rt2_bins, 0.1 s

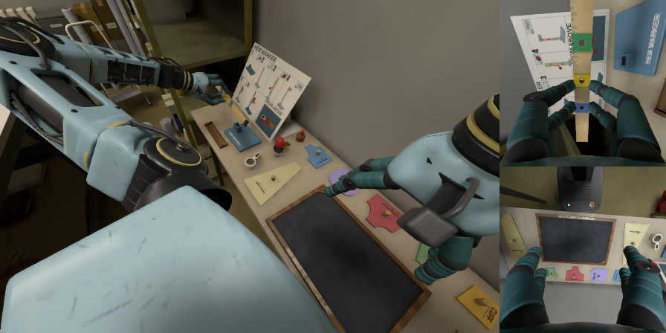R 284 25 340, 0 0 -100, 0 100 0, 112, tips 19 -66 131, 19 66 131, -19 66 131, -19 -66 131. L 365 629 209, 84 -5 -54, -53 14 -84, 15, tips 19 15 130, 19 -17 131, -19 -17 131, -19 15 130. Base. Camera 94 63 562, 34 49 -80, 82 -58 0

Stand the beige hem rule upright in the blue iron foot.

0 128 128 128 128 128 128 0 128 128 128 128 128 128 128 128 128 128 128 128 131 126 129 99 120 141 255 128 128 128 128 128 128 128 128 128 128 128 128 128 128 128
